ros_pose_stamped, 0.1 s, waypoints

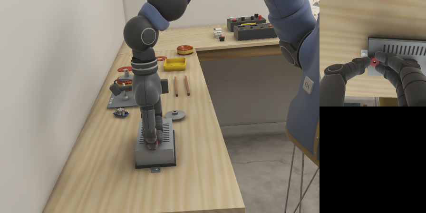R 686 146 75, 0 -1 -100, -19 -98 1, 8, tips 0 -15 177, 15 14 178, -15 17 179. Camera 756 906 494, -11 -91 -40, -98 16 -9
pose: {position: {x: 0.6865, y: 0.1462, z: 0.0752}, orientation: {x: 0.996, y: -0.093, z: 0.001, w: 0.004}}
gripper: {position: 0.0081}
thumb: {thumb_x: 0.0000, thumb_y: -0.0154, thumb_z: 0.1766}
index: {index_x: 0.0152, index_y: 0.0138, index_z: 0.1777}
middle: {middle_x: -0.0152, middle_y: 0.0166, middle_z: 0.1787}

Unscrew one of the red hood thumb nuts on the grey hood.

pose: {position: {x: 0.6845, y: 0.1454, z: 0.0775}, orientation: {x: 0.972, y: 0.237, z: 0.003, w: -0.001}}
gripper: {position: 0.0000}
thumb: {thumb_x: 0.0000, thumb_y: -0.0065, thumb_z: 0.1730}
index: {index_x: 0.0152, index_y: 0.0077, index_z: 0.1753}
middle: {middle_x: -0.0152, middle_y: 0.0081, middle_z: 0.1757}
